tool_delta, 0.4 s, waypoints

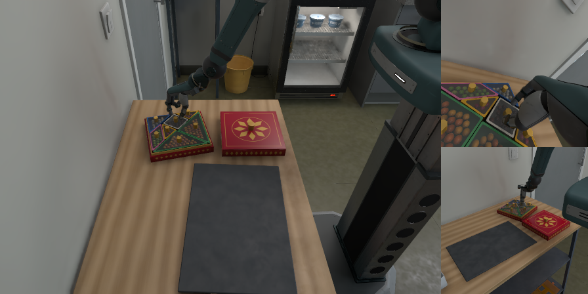R -146 657 894, -15 98 -16, -85 -5 52, 15, tips 15 26 125, 15 68 126, 7 43 74. Base. Camera 1564, 1 67 74, 100 -2 0

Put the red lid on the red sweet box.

R502501490500500500499t500500500i500500500m500500500 B500500500
